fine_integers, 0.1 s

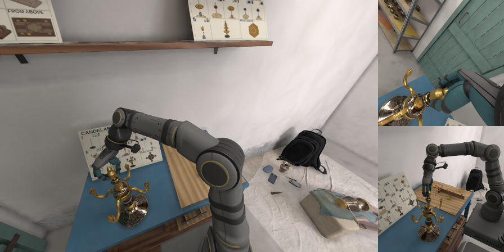R 367 292 302, 0 0 -100, -26 97 0, 21, tips 13 22 104, 20 55 105, 5 55 105. Base. Camera 21 128 707, 76 -29 -59, -36 -93 0
36681,29232,30227,4110,-31096,-15,2058,1331,2155,10438,1986,5470,10477,518,5475,10464,0,0,0

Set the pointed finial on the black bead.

36609,29228,29366,4107,-31094,-5,558,1430,3985,9908,1912,4618,10219,468,4651,10190,0,8,-1
